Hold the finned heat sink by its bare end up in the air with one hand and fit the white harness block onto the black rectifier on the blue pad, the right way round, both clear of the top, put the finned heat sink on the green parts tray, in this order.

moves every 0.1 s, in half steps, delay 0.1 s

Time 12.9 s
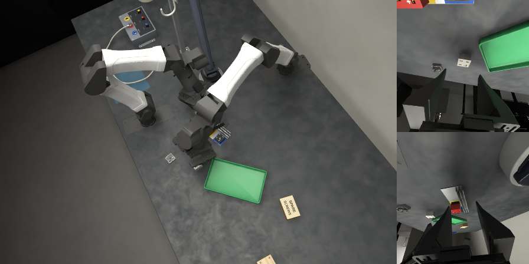C564 R472757401535587465569502572055 L470756350458586472555500417070

hold
R526520490503498494500 L488534488501504504500
R539548482506496491500 L480558476502504511500
R539574474507496493500 L476582476504502511500
R523590471506496499500 L477600480507500507500
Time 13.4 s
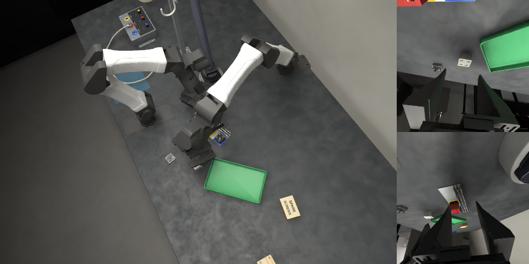C564 R475761399536587465571500571055 L468758348455585472555501416070

R511578480504494503500 L485598491
R510554489504494501500 L486582498508500501500
R513532496
L490532498
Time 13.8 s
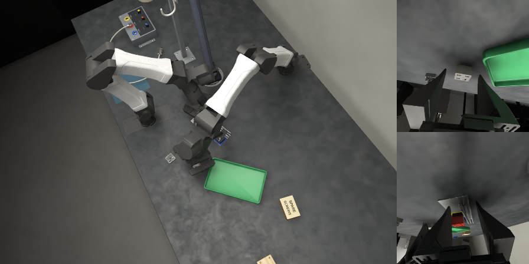C564 R475770395533588465570502571055 L467769347455586474555504416070

hold
hold
R506510501502498498460 L497524504504500501460
R506510501502500498460 L499524506504500499460
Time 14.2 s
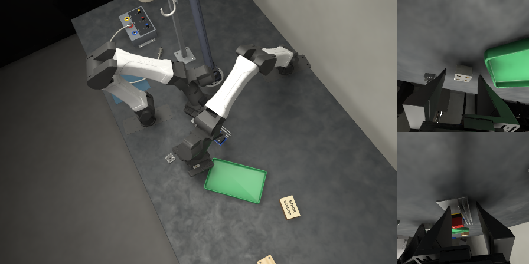C564 R475771395534588466569501572053 L466769346454584473555504416063

R506510501502500498460 L499524506504500499460
R500512500502500500469 L499524506506500499460
R496512499 L501524506506498499490
L501524506506498499490
L501520506504498499490
L503502507
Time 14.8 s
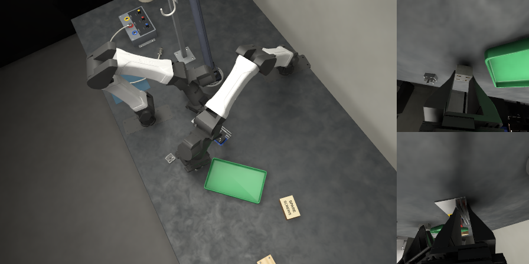C564 R477771396535587467569500572019 L466769346454584473555504416031

L509476508504494499500
L523438508504490499500
R496508499 L539396510504482499500
R498488498502498502500 L559356512502474500500
R503464492500496500500 L574322508496468501500
R508432479500490500500 L586308506493462505500
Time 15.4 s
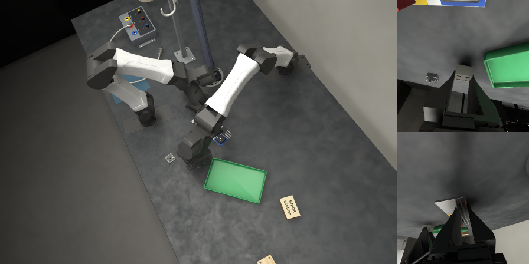C564 R477771396535587467569500572019 L469765349457587475558506419031

R512400463498482498500 L598316510491458503500
R526380439497472491500 L610356520496452499500
R533380420494462487500 L619400528501448496500
R531400410492454489500 L625446531503446496500
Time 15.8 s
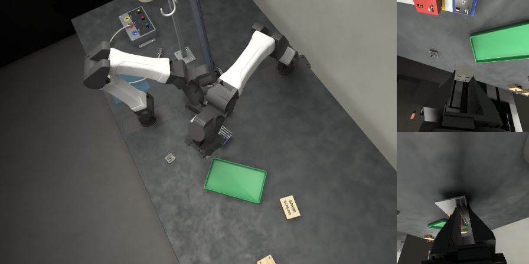C564 R477762392535588469567500574019 L481740349459584464570504429031

R527424411489448492500 L624484533505446495500
R524444429489450492500 L607506528505452495500
R527456448489456490500 L579506515500462498500
R530464468491464490500 L544496503496474501500
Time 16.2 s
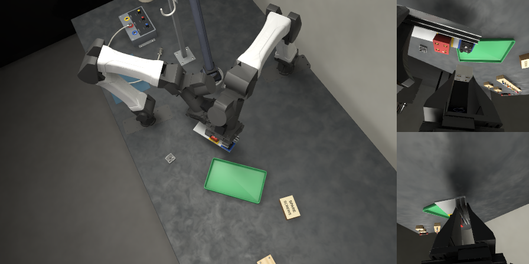C564 R480752378542586472557499582019 L498734354470586458585504447031

L521488495
hold
hold
hold
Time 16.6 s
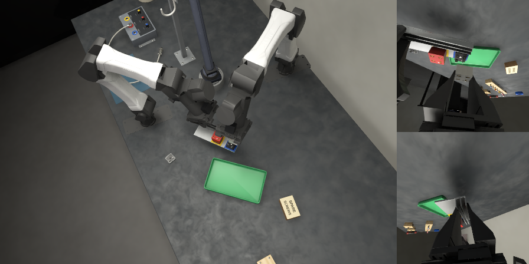C564 R480751376544587477546501589019 L503736355475587457589503455031

hold
hold
L491488492489502508500
L479492491482506513500
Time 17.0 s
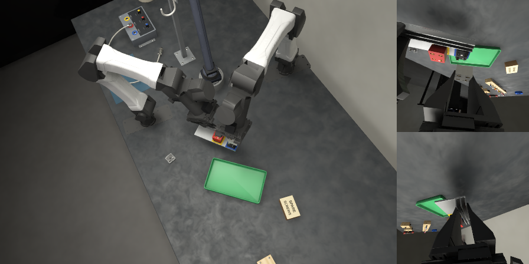C564 R480750376545587478544501590019 L503735355475586456589503455031

L476502496482508513500
L477510502
L481508505488506510500
L483502503
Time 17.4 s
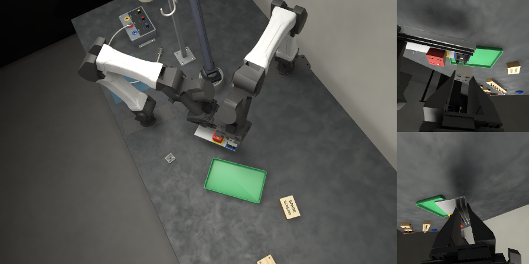C564 R480750376545587478544501590019 L501739355472584453589504454031

L486494500
hold
L492486497493502505500
L497490495496500501500
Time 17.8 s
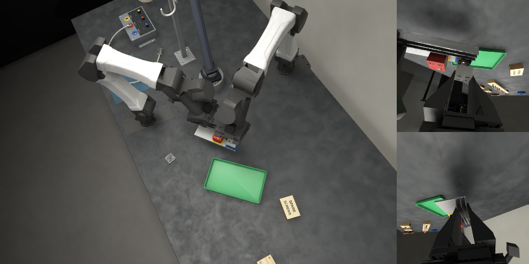C564 R480750376545587478544501590019 L500741355471583452588504453031

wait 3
L499496508504498503500
L497498516508498503500
L499500518510496504500
hold
L498498510504498503500
